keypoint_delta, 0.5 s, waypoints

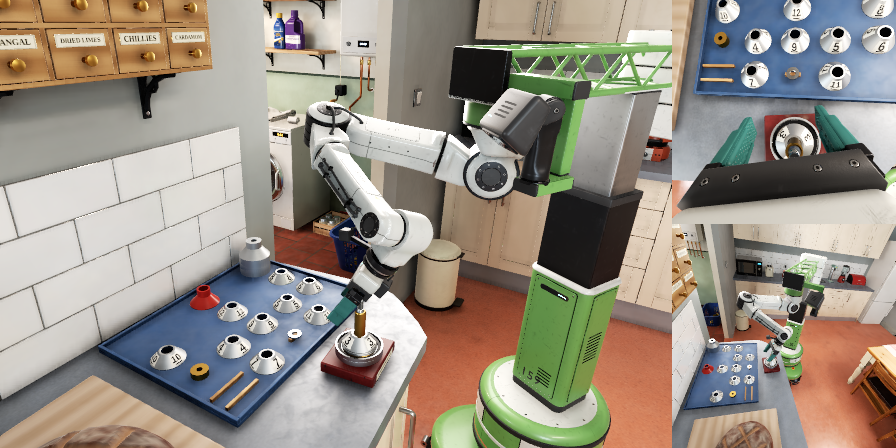R 20 547 836, -52 84 17, 31 0 95, 83. Base. Camera 689, 0 40 92, 100 -1 0

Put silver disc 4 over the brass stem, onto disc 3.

R317541524502500494494500496 B500500500
